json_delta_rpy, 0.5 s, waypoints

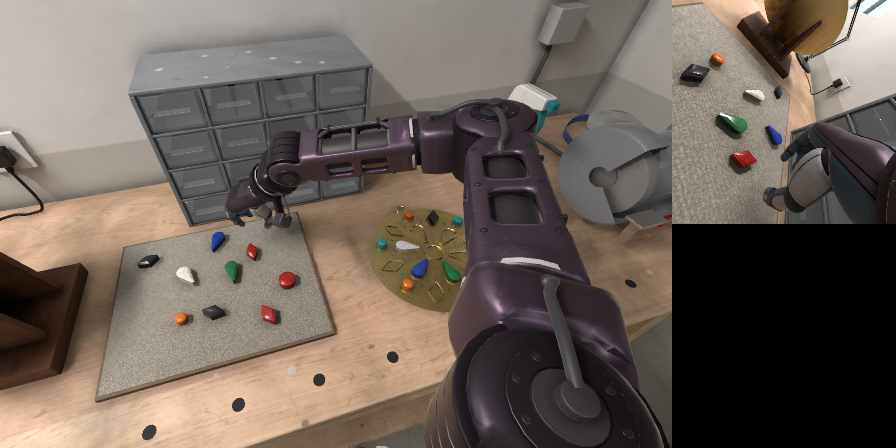R 536 -242 950, 16 -20 -97, 75 66 -2, 23, tips 13 15 104, 13 64 106, 5 36 63, -9 34 55, -18 33 50. Base. Head -43 46. Camera 110 -58 1405, 51 -47 -72, -68 -73 0

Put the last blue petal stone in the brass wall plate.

{"arm": {"position": {"x": 63.2, "y": 55.9, "z": -24.0}, "rotation": {"roll": -3.8, "pitch": -4.1, "yaw": -0.5}, "thumb": {"thumb_x": -0.1, "thumb_y": 0.1, "thumb_z": 0.0}, "index": {"index_x": -0.1, "index_y": -0.1, "index_z": 0.0}, "middle": {"middle_x": 0.0, "middle_y": 0.4, "middle_z": 0.1}, "ring": {"ring_x": -0.1, "ring_y": 0.0, "ring_z": -0.3}, "little": {"little_x": 0.6, "little_y": 0.1, "little_z": -0.7}}, "base": {"forward": -0.4, "left": -0.6, "turn_left": 0.0}, "head": {"pan": 0.1, "tilt": 0.0}}
